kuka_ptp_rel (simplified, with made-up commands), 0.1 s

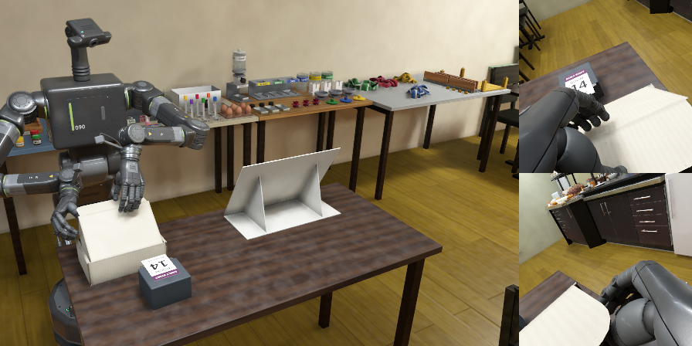R joints 49 39 -74 115 -14 -89 154, 540 -157 122, 78 34 -52, 44 -90 7, 13, tips 15 33 125, 21 61 125, 4 60 126, -12 61 122, -28 63 109. L joints 75 22 -70 97 47 -76 78, 538 -24 187, -4 -34 -94, -100 -1 4, 61, tips 15 -8 124, 21 -85 125, 4 -85 125, -12 -85 122, -27 -88 109. Torso joints 272. Base. Camera 1910 -323 885, -79 47 -40, 50 87 3

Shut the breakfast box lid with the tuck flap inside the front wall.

R: PTP_REL {A1 0.12, A2 1.77, A3 0.37, A4 2.09, A5 0.80, A6 0.10, A7 -1.00}
R: GRIP(13.0)
L: GRIP(58.8)
